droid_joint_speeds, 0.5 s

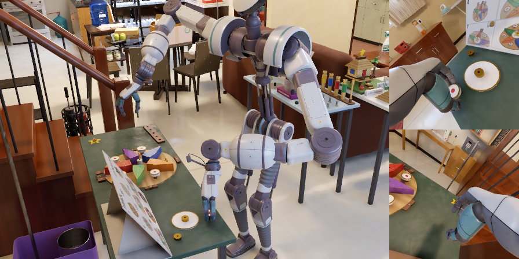R joints 36 105 -60 125 33 -36 82, 446 -563 964, 0 0 -100, 95 -32 0, 54, tips 22 21 153, 30 95 155, 5 96 155. L joints 48 50 -63 111 18 -96 104, 602 290 829, 0 0 -100, -64 -77 0, 50, tips 21 -24 153, 30 -93 155, 6 -94 154. Torso joints 548. Camera 1435 1262 1819, -56 -70 -43, -77 64 -3

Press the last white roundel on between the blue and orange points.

[0.00, 0.00, 0.00, 0.00, 0.00, 0.00, 0.00, 0.54, 0.000, 0.000, 0.000, 0.000, 0.000, 0.000, 0.000, 0.000, 0.000, 0.00, 0.00, 0.00, 0.00, 0.00, 0.00, 0.00, 0.64, 0.000, -0.012, 0.000, 0.000, 0.013, 0.000, 0.000, 0.011, 0.000, 0.000]
